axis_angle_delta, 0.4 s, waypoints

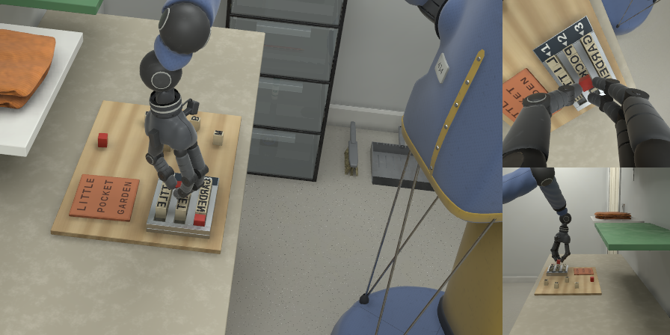R 734 66 95, -15 3 -99, -63 77 12, 12, tips 0 -18 176, 15 19 178, -15 13 176. Base. Camera 954 1358 1148, -22 -77 -61, -97 21 9

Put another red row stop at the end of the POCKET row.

position: 1.0 4.8 -0.5; rotation: 0.31 0.24 0.92 6.4; gripper: 0.0; thumb: 0.0 0.6 -0.2; index: 0.0 -0.9 -0.3; middle: 0.0 0.0 0.0
base: 0.0 0.0 0.0
